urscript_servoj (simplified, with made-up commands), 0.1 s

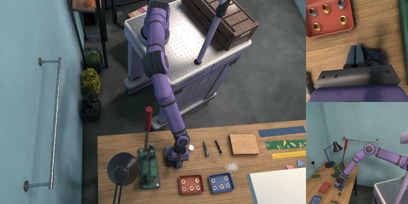R joints -51 70 29 80 -107 23 -88, 542 682 823, 28 50 -82, 87 -48 0, 2. Camera 913 769 2144, -31 -33 -89, -84 53 10
servoj([-0.8911, 1.2286, 0.5007, 1.4046, -1.8598, 0.4024, -1.5388])
rq_move(249)

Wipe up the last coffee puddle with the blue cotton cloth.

servoj([-0.8808, 1.2361, 0.4911, 1.3845, -1.8362, 0.3804, -1.5734])
rq_move(241)
